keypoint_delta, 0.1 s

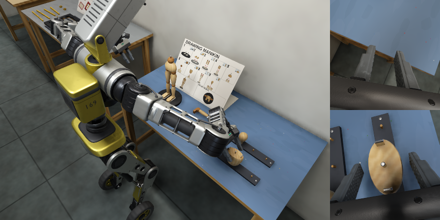R 305 894 585, 44 78 -45, -72 0 -69, 74. L -235 824 1242, 48 82 -32, -56 1 -83, 31. Base. Camera 979, -1 72 70, 100 1 0

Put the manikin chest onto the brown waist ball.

R501503498499500501500500501 L500500500 B500500500
